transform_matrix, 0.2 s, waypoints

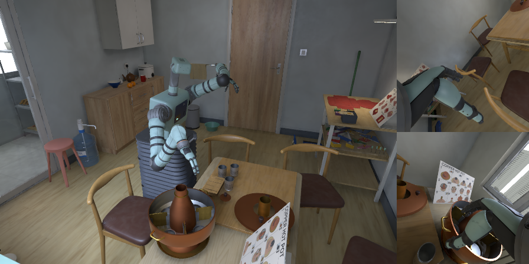R 459 -537 1000, 30 -1 -95, 60 -78 20, 67, tips 13 -1 104, 18 79 105, 4 79 105. L 349 446 1128, 0 0 -100, -100 9 0, 81, tips 13 10 103, 18 -89 104, 3 -90 105. Base. Camera 876 -1447 1658, -36 83 -42, 92 39 -1
right matrix: 0.745 0.596 0.299 0.459 0.627 -0.779 -0.010 -0.537 0.227 0.195 -0.954 1.000; gripper: 0.067; thumb: 0.013 -0.001 0.104; index: 0.018 0.079 0.105; middle: 0.004 0.079 0.105
left matrix: -0.087 -0.996 0.001 0.349 -0.996 0.087 0.003 0.446 -0.003 -0.001 -1.000 1.128; gripper: 0.081; thumb: 0.013 0.010 0.103; index: 0.018 -0.089 0.104; middle: 0.003 -0.090 0.105
base: 0.000 0.000 0.000

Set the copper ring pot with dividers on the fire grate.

right matrix: 0.670 0.669 0.324 0.465 0.697 -0.716 0.037 -0.521 0.256 0.201 -0.946 0.997; gripper: 0.068
left matrix: -0.087 -0.996 0.000 0.350 -0.996 0.087 0.002 0.446 -0.002 0.000 -1.000 1.127
